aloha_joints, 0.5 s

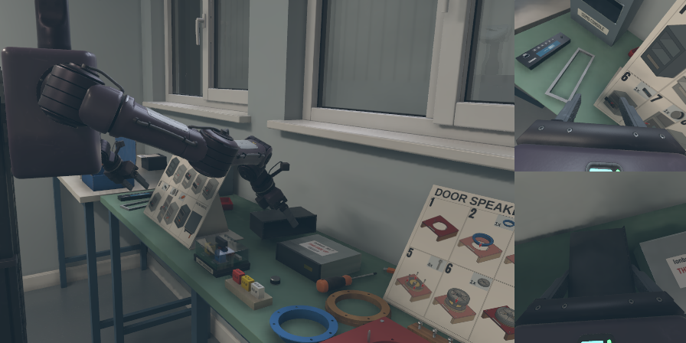R joints 66 6 -77 56 -47 -46 -64, 685 12 82, 58 0 -81, -3 -100 -3, 103. L joints -49 9 47 133 -39 -37 -110, 319 474 110, 65 29 -71, 58 -79 21, 70. Torso joints 784. Base. Camera 17 -1122 498, 44 88 -20, 90 -44 2
[-0.857, 0.160, 0.824, 2.323, -0.684, -0.644, -1.928, 0.64, 1.145, 0.112, -1.345, 0.978, -0.823, -0.808, -1.123, 0.93, 0.784, 0.000, 0.000, 0.000]

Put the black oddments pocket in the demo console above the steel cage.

[-0.863, -0.121, 0.748, 2.349, -0.704, -0.231, -1.610, 0.71, 1.075, 0.295, -0.950, 1.353, -0.971, -0.892, -0.638, 0.84, 0.785, 0.000, 0.000, 0.000]
